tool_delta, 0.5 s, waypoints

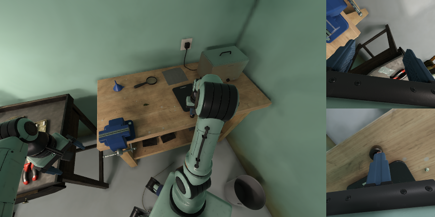R 176 667 439, 0 100 0, -100 0 5, 0. L -354 512 128, 0 100 0, -49 0 -87, 94. Camera 704, 0 82 57, 100 0 0

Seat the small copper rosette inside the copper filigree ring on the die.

R500500501 L500500500
